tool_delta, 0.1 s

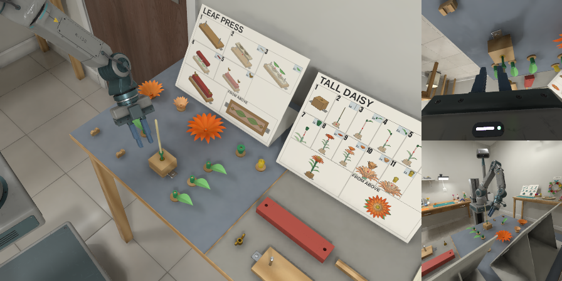R -188 889 718, 32 80 -50, 85 -1 53, 21. Camera 1793, 0 78 63, 100 0 0

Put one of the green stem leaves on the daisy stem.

R492465508509511513500
